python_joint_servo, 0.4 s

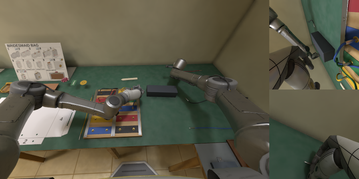R joints 60 37 -77 45 35 -38 75, 876 -393 3, 15 -6 -99, 91 -38 16, 0, tips 18 41 121, 19 58 124, 7 47 72, -11 45 65. L joints 61 42 -99 117 -29 -53 29, 583 -20 123, 93 -1 -38, 1 100 0, 23, tips 15 -24 122, 17 -78 123, 7 -47 80, -11 -44 71. Torso joints 733. Base. Head -2 49. Camera 133 -3 628, 66 -3 -75, -4 -100 0
right.servo_j([1.039, 0.648, -1.341, 0.781, 0.606, -0.668, 1.303])
right.gripper.move(0.000)
right.move_thumb(0.018, 0.041, 0.121)
right.move_index(0.019, 0.058, 0.124)
right.move_middle(0.007, 0.047, 0.072)
right.move_ring(-0.011, 0.045, 0.065)
left.servo_j([1.068, 0.732, -1.724, 2.044, -0.513, -0.931, 0.507])
left.gripper.move(0.023)
left.move_thumb(0.015, -0.024, 0.122)
left.move_index(0.017, -0.078, 0.123)
left.move_middle(0.007, -0.047, 0.080)
left.move_ring(-0.011, -0.044, 0.071)
torso.move(0.733)
base.move(0.000, 0.000, 0.000)
head.move(-0.040, 0.848)

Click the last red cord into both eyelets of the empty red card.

right.servo_j([1.042, 0.658, -1.348, 0.798, 0.606, -0.675, 1.311])
right.move_thumb(0.019, 0.051, 0.119)
right.move_index(0.021, 0.048, 0.119)
right.move_middle(0.007, 0.048, 0.071)
right.move_ring(-0.011, 0.046, 0.063)
left.move_thumb(0.016, -0.024, 0.122)
left.move_middle(0.007, -0.048, 0.079)
